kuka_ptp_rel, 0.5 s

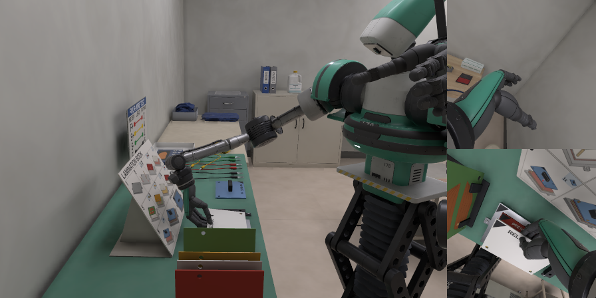R joints 42 40 -42 56 75 -100 35, 412 -301 81, -74 52 -42, 40 -16 -90, 0, tips 19 62 112, 21 71 126, 4 70 125, -13 72 121, -28 80 110. L joints 40 24 11 128 1 -92 87, 506 375 585, 93 -21 -29, -25 -97 -8, 96, tips 15 12 123, 21 -106 124, 4 -106 125, -13 -107 122, -28 -104 102. Torso joints 424. Base. Camera 912 710 623, -45 -85 -26, -89 46 2

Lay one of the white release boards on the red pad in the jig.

R: PTP_REL {A1 1.09, A2 -2.29, A3 -0.80, A4 -5.21, A5 -0.70, A6 0.22, A7 -2.46}
L: PTP_REL {A1 0.00, A2 0.01, A3 0.02, A4 0.10, A5 0.01, A6 -0.08, A7 0.00}
